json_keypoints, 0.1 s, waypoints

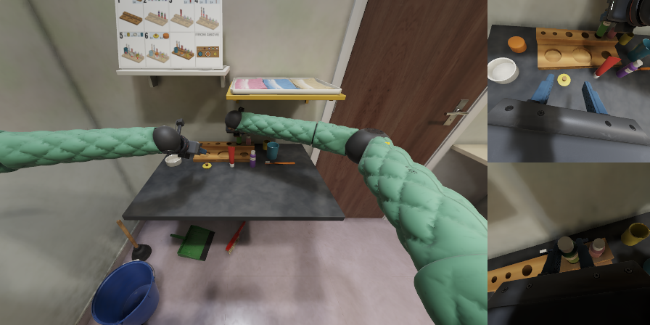R 1016 30 114, 77 -7 -64, -9 -100 0, 29. L 775 208 139, 74 -21 -64, -28 -96 0, 55. Base. Head 0 34. Camera 152 3 513, 82 0 -57, 0 -100 0
{"right": {"points": [923.7, 38.2, 191.1, 1017.7, 54.4, 114.3, 1013.5, 5.8, 114.3]}, "left": {"points": [686.6, 233.5, 215.1, 764.9, 171.9, 138.5, 785.9, 243.8, 138.8]}, "base": [0.0, 0.0, 0.000], "head": [0.000, 0.602]}

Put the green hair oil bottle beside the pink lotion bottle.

{"right": {"points": [924.8, 38.7, 186.0, 1018.4, 50.6, 109.2, 1014.9, 10.8, 109.2]}, "left": {"points": [686.9, 233.3, 214.9, 765.3, 171.8, 138.2, 786.3, 243.7, 138.6]}, "base": [0.0, 0.6, 0.000]}
